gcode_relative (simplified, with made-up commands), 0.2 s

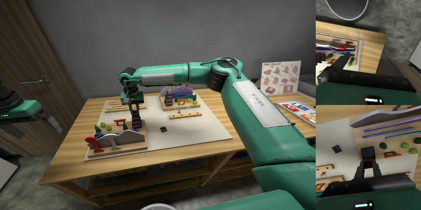R 592 45 157, -1 1 -100, 0 100 1, 23. L 431 365 255, 0 0 -100, 0 100 0, 110. Base. Head -9 39. Camera 139 -11 566, 76 -13 -63, -16 -99 0

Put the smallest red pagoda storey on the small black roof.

T1 G91 G1 X0.0 Y0.9 Z-5.3 A0.0 B0.0 C0.0 S10.8
